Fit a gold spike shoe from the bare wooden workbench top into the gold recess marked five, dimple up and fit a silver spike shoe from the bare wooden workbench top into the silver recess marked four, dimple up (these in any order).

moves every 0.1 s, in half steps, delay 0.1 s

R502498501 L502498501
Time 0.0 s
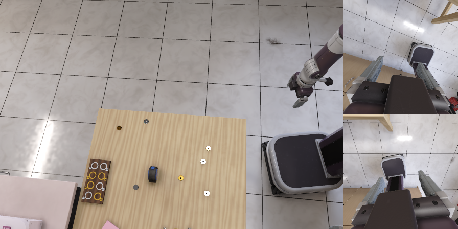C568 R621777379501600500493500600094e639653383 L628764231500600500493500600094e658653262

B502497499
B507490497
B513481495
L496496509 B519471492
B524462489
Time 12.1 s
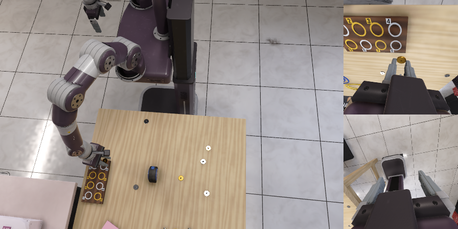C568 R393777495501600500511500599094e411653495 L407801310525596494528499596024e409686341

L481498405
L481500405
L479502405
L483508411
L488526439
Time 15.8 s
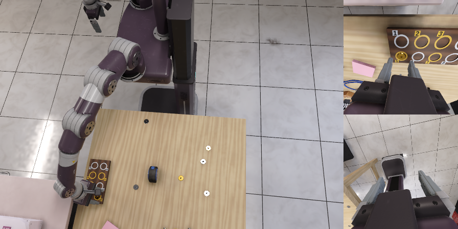C568 R393777495501600500511500599094e411653495 L400806277525597492529500596044e410707331

L563478520
L579486524
L586492527
L588496528
L588498528
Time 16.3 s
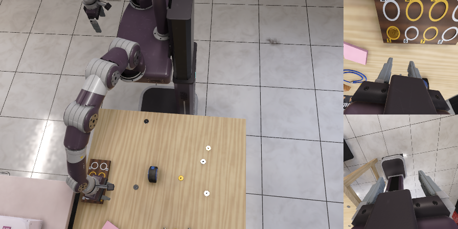C568 R393777495501600500511500599094e411653495 L419802282524597492529501596044e421694330

L588498528
L584500526
L569514522
L550528516
L527532509
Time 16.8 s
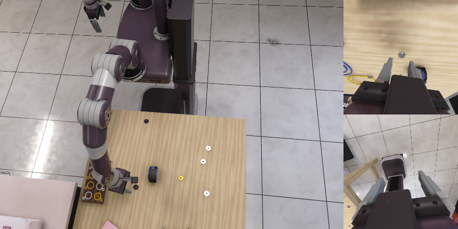C568 R393777495501600500511500599094e411653495 L440804288524597492529500596044e433691330

L507528503
L501516503
hold
hold
hold
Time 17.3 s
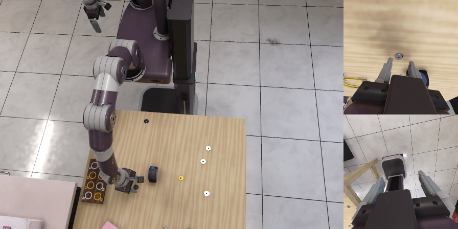C568 R393777495501600500511500599094e411653495 L442810289525597493528500596044e433695329

L503506493
L505514487
L504514491
L503514497500500500500
L502514501
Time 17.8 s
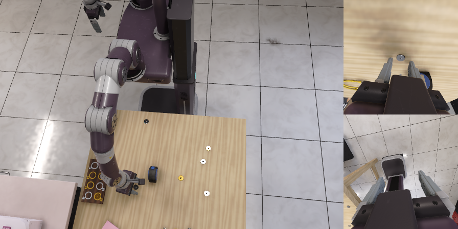C568 R393777495501600500511500599094e411653495 L443813286525597493529500596044e434699327

L501512503
L499506502
hold
hold
L500500500
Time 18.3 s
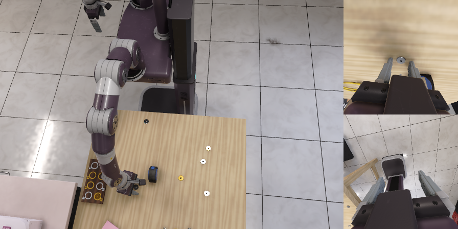C568 R393777495501600500511500599094e411653495 L443814287525597492529500596044e434700327

L500498500
hold
L501498503
L501498503500500500478
hold
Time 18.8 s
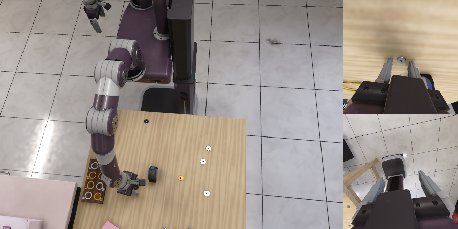C568 R393777495501600500511500599094e411653495 L443814286525597493529500596043e434700327

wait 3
L501498503500500500497
hold
hold
L502484501
L500470500
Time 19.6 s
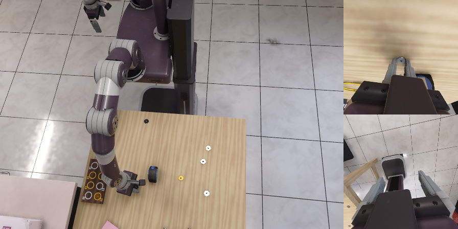C568 R393777495501600500511500599094e411653495 L443813286525597493529500596024e434699327

L499456502
L496448505
L472450516
L444460531
L422476542
